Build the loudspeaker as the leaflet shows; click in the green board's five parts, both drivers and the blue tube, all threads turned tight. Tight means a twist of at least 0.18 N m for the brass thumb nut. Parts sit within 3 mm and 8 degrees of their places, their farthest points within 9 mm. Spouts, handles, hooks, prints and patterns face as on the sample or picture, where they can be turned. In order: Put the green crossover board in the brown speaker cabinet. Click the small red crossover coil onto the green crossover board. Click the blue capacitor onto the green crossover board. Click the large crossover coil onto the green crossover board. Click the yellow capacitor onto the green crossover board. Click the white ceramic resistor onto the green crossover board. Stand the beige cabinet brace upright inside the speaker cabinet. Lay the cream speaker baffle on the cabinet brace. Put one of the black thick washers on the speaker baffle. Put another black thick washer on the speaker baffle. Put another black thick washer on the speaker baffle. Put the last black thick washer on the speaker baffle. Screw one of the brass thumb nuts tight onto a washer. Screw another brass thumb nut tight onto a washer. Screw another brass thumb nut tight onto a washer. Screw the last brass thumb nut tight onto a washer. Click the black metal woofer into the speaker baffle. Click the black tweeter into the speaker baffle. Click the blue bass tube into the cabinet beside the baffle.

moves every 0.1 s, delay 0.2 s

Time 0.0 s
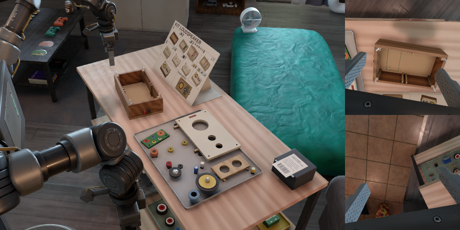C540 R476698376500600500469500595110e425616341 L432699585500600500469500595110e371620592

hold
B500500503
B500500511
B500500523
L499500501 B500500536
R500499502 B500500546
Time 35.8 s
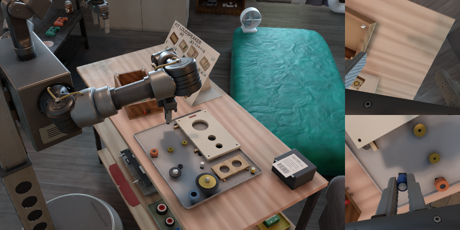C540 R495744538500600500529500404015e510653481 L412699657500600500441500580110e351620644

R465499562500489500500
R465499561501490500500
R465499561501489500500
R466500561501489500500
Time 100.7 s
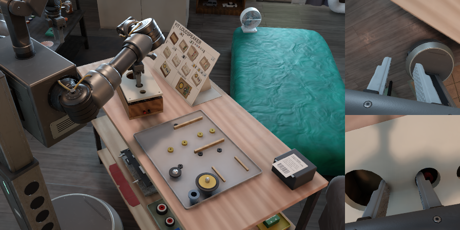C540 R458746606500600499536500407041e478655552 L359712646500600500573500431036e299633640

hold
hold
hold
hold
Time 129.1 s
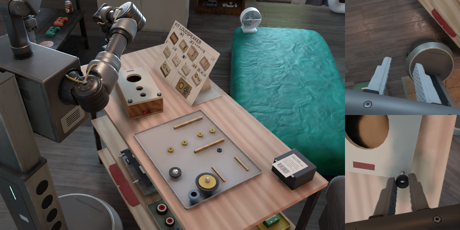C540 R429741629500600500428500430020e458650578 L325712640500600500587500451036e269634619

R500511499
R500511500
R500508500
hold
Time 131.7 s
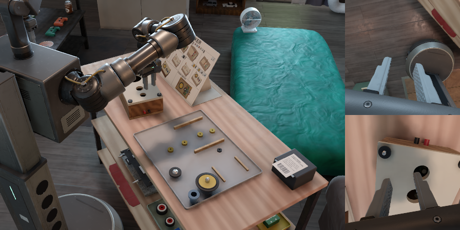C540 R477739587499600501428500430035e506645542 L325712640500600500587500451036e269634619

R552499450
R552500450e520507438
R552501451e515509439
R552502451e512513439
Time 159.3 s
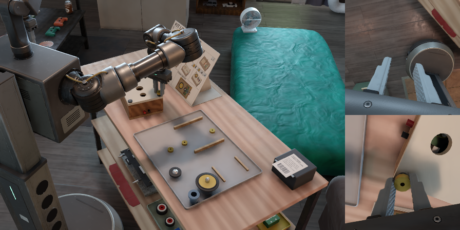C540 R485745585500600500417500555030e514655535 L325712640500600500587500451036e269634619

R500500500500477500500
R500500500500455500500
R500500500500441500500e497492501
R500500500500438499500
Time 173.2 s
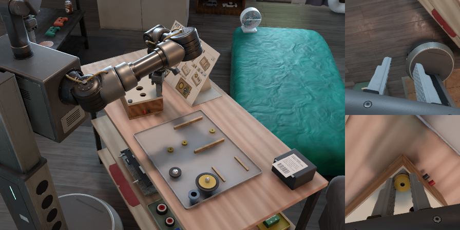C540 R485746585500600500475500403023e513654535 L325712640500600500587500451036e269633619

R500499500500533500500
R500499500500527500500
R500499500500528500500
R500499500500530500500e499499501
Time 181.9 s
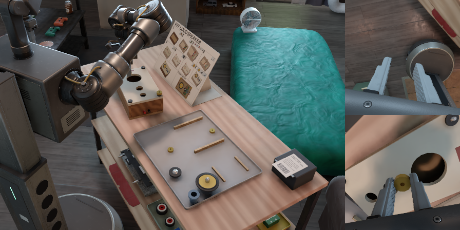C540 R446733609500600499483501598024e484641561 L325712640500600500587500451036e269633619

R468500541501471500500
R478499528501480500500
R490499514501489500500
hold
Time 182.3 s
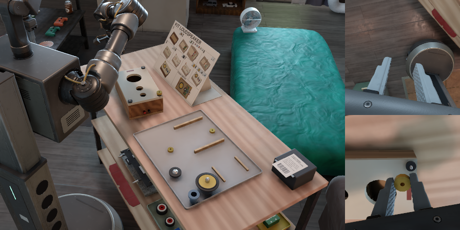C540 R431733627500600500441500581024e461642574 L325712640500600500587500451036e269633619

R501500501
hold
hold
R500511500
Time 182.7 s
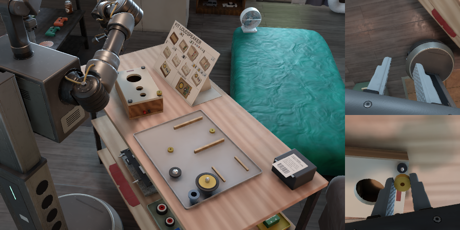C540 R429733630500600501436500577024e456643576 L325712640500600500587500451036e269633619

R501522499
R501528499
R502524500
R501519500
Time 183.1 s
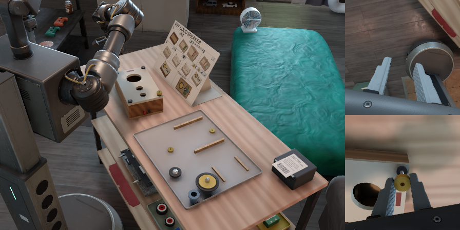C540 R429738630500600500436500577024e456645577 L325712640500600500587500451036e269634619

R500513500500500500500
R500507500
hold
hold
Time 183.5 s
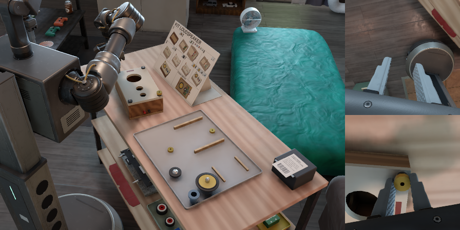C540 R429745630500600500436500577023e457651578 L325712640500600500587500451036e269633619

hold
R500503500500523500500
R500503500500546500500
R500503500500561501500
R500503500500562501500
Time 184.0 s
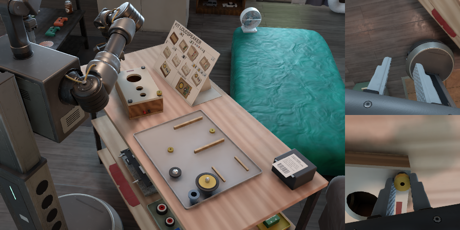C540 R429745630500600500443500582023e457651578 L325712640500600500587500451036e269634619

R500503500500563500500e505512501
R500503500500563500500e502507501
R500503500500563500500e500501500
R500503500500562500500
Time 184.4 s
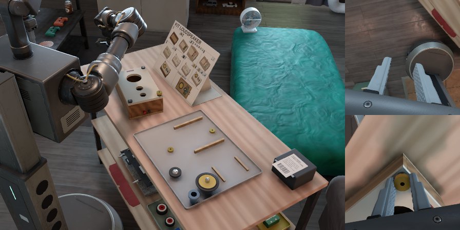C540 R429745630500600500520500598023e459656579 L325712640500600500587500451036e269634619

R500502500500563500500e501502500
R500502501500564500500e500501500
R500502501501562500500e500499500
R500502501501562500500e501501500
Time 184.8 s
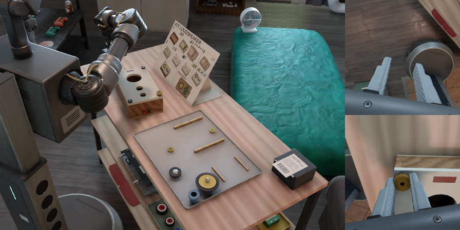C540 R429745629500600500586500550023e459657579 L325712640500600500587500451036e269634619

R500502501500562500500e502501499
R500502501500563500500e500501500
R501502501500563500500e500500500
R501502501500563500500e500500500
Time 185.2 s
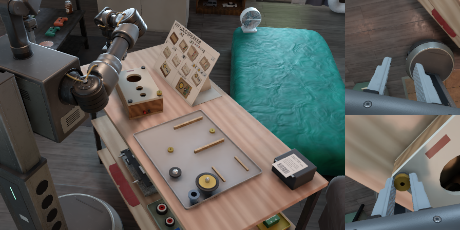C540 R429745629500600500596500471023e459657579 L325712640500600500587500451036e269634619

R501502501500563500500e500501500
R501502500500563500500e500500500
R501502500500563500500e499501501
R501502500500563500500e502503500
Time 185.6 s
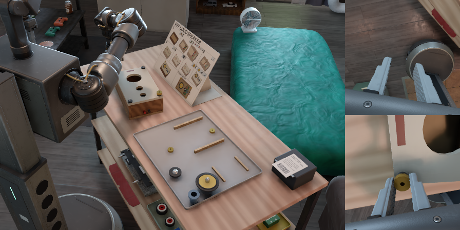C540 R429745630500600500542500409023e459657579 L325712640500600500587500451036e269634619

R501502500500563500500e500503501
R501502500500563500500e500500500
R501502500500564500500e500500500
R501502500500563500500e500500500
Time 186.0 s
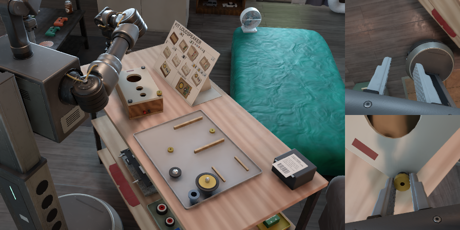C540 R429745630500600500462500408023e459657579 L325712640500600500587500451036e269634619

R501502500500563500500e500500500
R501502500500563500500e501502500
R501502500500560500500
R501502500500555500510
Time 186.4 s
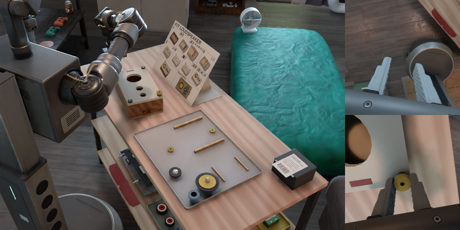C540 R429745630500600500405500468023e459657579 L325712640500600500587500451036e269633619

R500502500500536500500
R500502500500516500500
hold
R500499500500497500500
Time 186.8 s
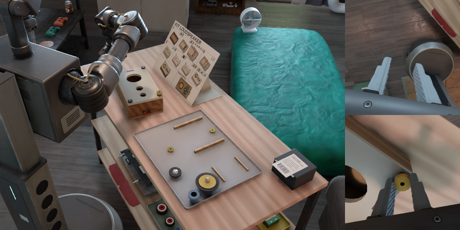C540 R429745630500600500406500535030e460660580 L325712640500600500587500451036e269634619

R500498499500477500500
R500498499500455500500e497486498
R500498500500442500500
R500499500500438500500
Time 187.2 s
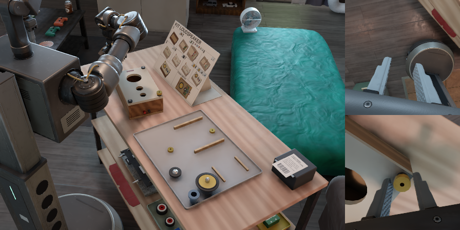C540 R429746630500600500406500535033e460660580 L325712640500600500587500451036e269634619

R500500500500438500500
R500500500500438500500e492484498
R500500500500438500500
R500499499500438500500
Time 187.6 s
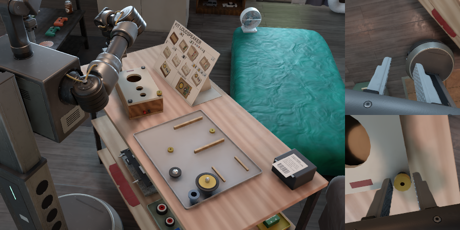C540 R429745630500600500408500460033e458654579 L325712640500600500587500451036e269633619

R500500499500438500500
R500500500500438500500e498495499
R500500500500438500500e499499500
R501500500500438500500e501501500
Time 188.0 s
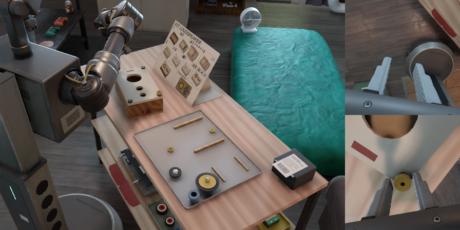C540 R429745630500600500477500403033e455648578 L325712640500600500587500451036e269634619

R501500500500438500500e501501500
R500499500500437500500e500500500
R500499500500438500500e499499500
R500500500500438500500e499499500
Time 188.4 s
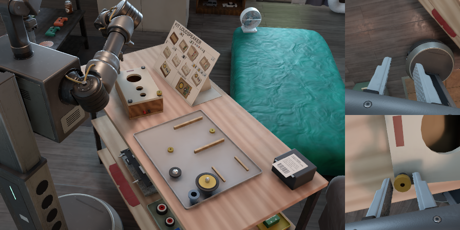C540 R429745630500600500557500418033e455648578 L325712640500600500587500451036e269634619

R500500500500438500500e501501500
R500500500500438500500e501501500
R500500500500438500500e500500500
R500500500500438500500e499499500
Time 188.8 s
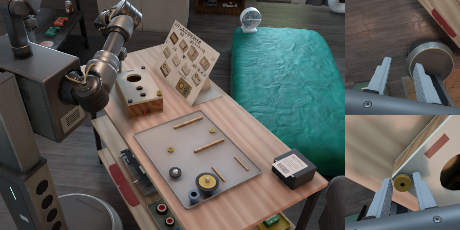C540 R429745630500600500599500488033e455648578 L325712640500600500587500451036e269633619

R500500499500438500500e500500500
R500500499500438500500e501500500
R501500500500438500500e500499500
R500500500500438500500e499499500
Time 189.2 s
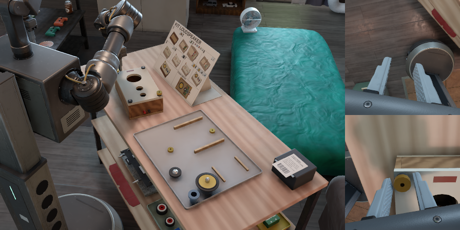C540 R429745630500600500576500565033e454648578 L325712640500600500587500451036e269634619

R500500500500438500500e500501500
R500499500500439500500
R501500500500445500500
R500500500500454500500
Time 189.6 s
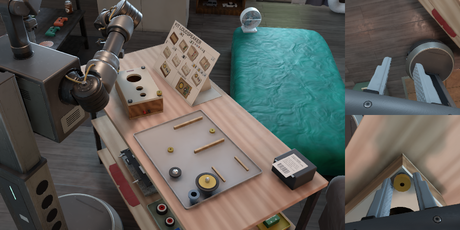C540 R429745630500600500503500600033e455648578 L325712640500600500587500451036e269634619

R500500499500472500500
hold
hold
R500500500500500500492
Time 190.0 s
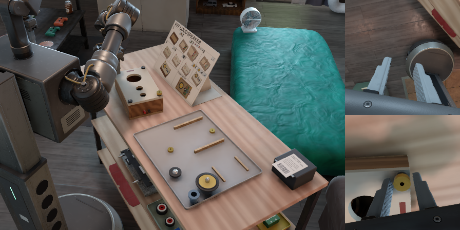C540 R429745630500600500445500583033e452645577 L325712640500600500587500451036e269634619

hold
hold
hold
R500500500500501500492
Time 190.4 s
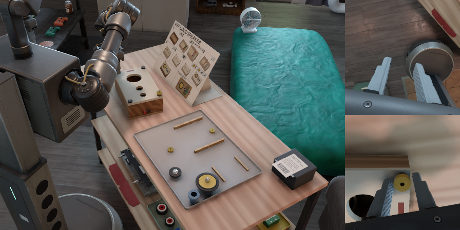C540 R429745630500600500443500582026e452645577 L325712640500600500587500451036e269634619

hold
R500500500500500500492
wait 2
R500500500500523500500
R500500500500546500500
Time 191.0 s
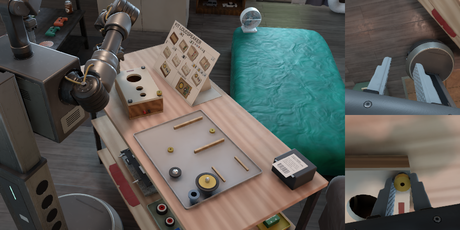C540 R429745630500600500443500582024e452645577 L325712640500600500587500451036e269634619

R500500500500561500500
R500500500500562500500
R500500500500562501500
R500500500500562501500
